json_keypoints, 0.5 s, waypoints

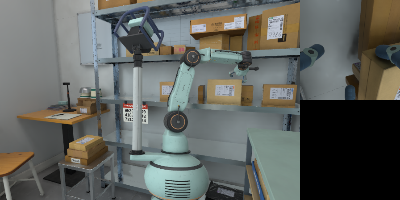R 373 -487 1131, 88 -22 -42, -23 58 -78, 83, tips 0 -50 147, 42 25 147, -43 25 146. Base. Camera -1045 49 1169, 98 9 -15, 9 -100 -2
{"arm": {"points": [267.8, -460.4, 1181.6, 385.3, -516.6, 1171.3, 361.2, -457.1, 1090.3], "thumb": [0.0, -50.0, 146.8], "index": [42.2, 25.4, 147.0], "middle": [-43.0, 25.1, 146.4]}, "base": [0.0, 0.0, 0.000]}

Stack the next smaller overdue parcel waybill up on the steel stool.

{"arm": {"points": [234.4, -458.8, 1192.8, 362.1, -525.6, 1207.2, 316.5, -444.9, 1074.3], "thumb": [0.0, -78.7, 147.4], "index": [71.3, 41.1, 146.7], "middle": [-70.8, 41.1, 146.6]}, "base": [-0.2, -0.1, 0.000]}
